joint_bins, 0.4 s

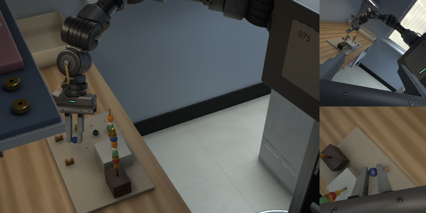R joints 99 50 -113 85 -48 14 -102, 632 -350 125, 28 36 -89, 79 -62 0, 17. L joints 10 53 26 136 -63 40 -80, 352 246 335, 12 -99 -12, -93 -15 34, 110. Torso joints 740. Camera 915 523 972, -41 -65 -64, -84 54 0

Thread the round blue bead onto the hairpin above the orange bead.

157 156 140 185 97 92 205 32 128 128 128 128 128 128 128 255 128
